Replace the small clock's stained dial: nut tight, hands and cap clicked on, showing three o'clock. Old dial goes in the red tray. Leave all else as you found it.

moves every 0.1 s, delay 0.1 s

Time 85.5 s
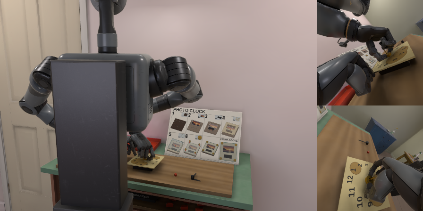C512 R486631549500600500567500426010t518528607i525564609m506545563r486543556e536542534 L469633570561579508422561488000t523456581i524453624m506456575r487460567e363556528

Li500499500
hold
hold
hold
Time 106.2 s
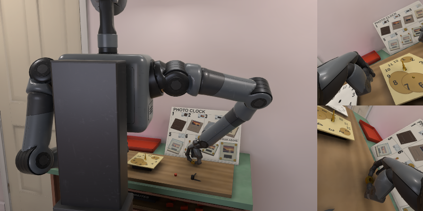C512 R548640556501600499454501589009t517527608i525562610m506545563r486542556e586535473 L460624559533591524476533409000t523456581i523453624m506456575r487460567e401587445

R500506500
hold
hold
R500500500t501503499i500494497
R500499500t501501499i500498499
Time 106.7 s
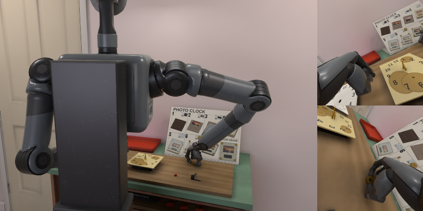C512 R548641556501600499454501589009t517527608i525562609m506545563r486542556e586536473 L459624559533591524476533409000t523456581i523453624m506456575r487460567e401587445

Rt500499500i500501500
R500499500t500499500i500501500
R500498500t500498500i500501500
R499497500t500497500i500502500
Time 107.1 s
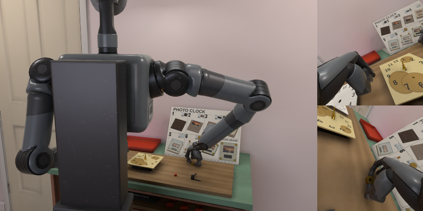C512 R548641556501600499454501589012t517526608i526564610m506545563r486542556e586536473 L460624559533591524476533409000t523456581i523453624m506456575r487460567e401587445

R497493499t500495500i500506499m500500501r500500501
R494489497500501500500t500490501i501511499m500499505r500499505
R489489494500508502500t500486506i501515503m500500506r500497506
R481490491500518505500t500485512i501516511m500500506r500498507
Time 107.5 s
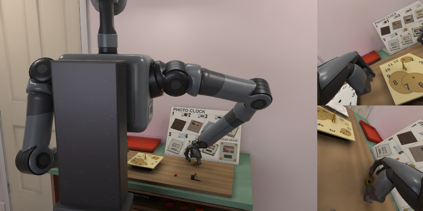C512 R546637556501600499456501590024t517518609i526573609m506544567r487541559e586536469 L460624559533591524476533409000t523456581i523453624m506456575r487460567e401587445

R467487484499529508500t500485513i501513514m500500506r500499505e491529463
R455481479499537510500t500488509i501512510m500499505r500500504e484538457
R450478476500541510500t500494504e476545457
R452479477500541510500e469549463
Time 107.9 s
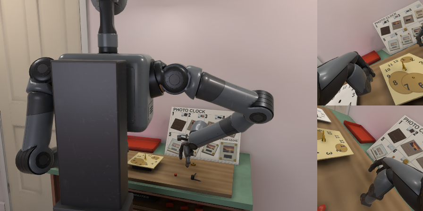C512 R530631548488599500500500600052t517499623i528592624m506544574r487540566e580551452 L460624559533591524476533409000t523456581i523453624m506456575r487460567e401586445

R460482482500535509500e467545474
R470488488500525506500e471536485
R478494495499513503500
R483498500
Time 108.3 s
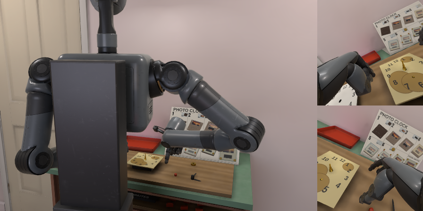C512 R514624541479597508545502589053t517499624i528594625m506543574r487540566e568566444 L459624559533591524476533409000t523456581i523453624m506456575r487460567e401586445

R491499502
R497500501
R499500500
hold
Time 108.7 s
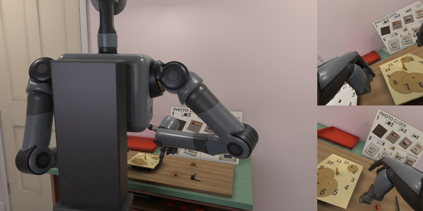C512 R511624541479597508546503589053t517499624i528594625m506543574r487540566e567568446 L459624559533591524476533409000t523456581i523453624m506456575r487460567e401586445

hold
hold
R498509501 L503509500500501500500e494501504
R495517502 L506517499e491502507
R493519503501500501500 L506519499e491503508
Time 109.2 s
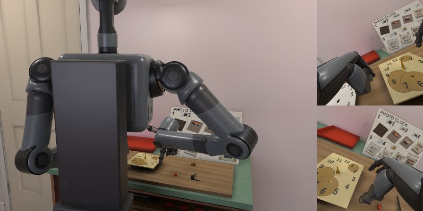C512 R510627541479597508546503589053t517499624i528594625m506543574r487540566e566570446 L461628559533591523475533409000t523456581i523453624m506456575r487460567e399587447

R493517503 L506517498500501499500e493502507
R493512503 L508512497e497501505
R492506503 L509506497500500500500e501501502
R492503503 L508503497e502501501
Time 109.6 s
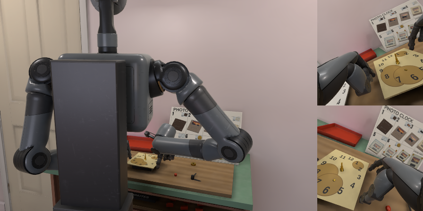C512 R507633543478597508546503589053t517499624i528594625m506543574r487540566e562573447 L464634558534591523475533409000t523456581i523453624m506456575r487460567e398587449

R493501503 L507500497e501501501
R495500502 L505500498
hold
R496499500t503499500
